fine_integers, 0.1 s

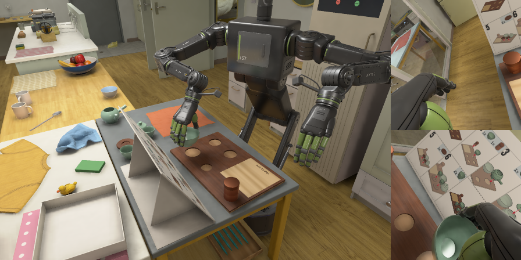R 529 -29 875, -1 1 -100, 99 10 -1, 96, tips 15 -11 123, 22 104 125, 4 99 126, -13 99 122, -28 99 105. L 498 405 977, 0 0 -100, -100 -1 0, 96, tips 15 12 123, 21 -104 125, 4 -106 126, -12 -107 122, -28 -104 102. Base. Camera 1184 562 1444, -65 -55 -52, -63 78 -3
52888,-2863,87487,-20927,-23225,-18,9600,1497,-1078,12339,2167,10351,12476,373,9861,12602,-1289,9855,12206,-2759,9894,10495,49785,40506,97689,22308,-22046,26,9600,1475,1192,12270,2144,-10405,12481,365,-10615,12554,-1240,-10660,12182,-2824,-10427,10198,0,0,0

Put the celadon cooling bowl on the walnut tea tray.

53407,2663,87469,-20926,-23225,-129,8166,1415,1708,12758,2056,8873,12829,374,9190,12609,-1191,9292,12252,-2751,9900,10491,49790,40481,97710,22313,-22054,30,9600,1481,1202,12266,2144,-10599,12466,371,-10637,12551,-1230,-10606,12175,-2815,-10363,10225,1,12,-1
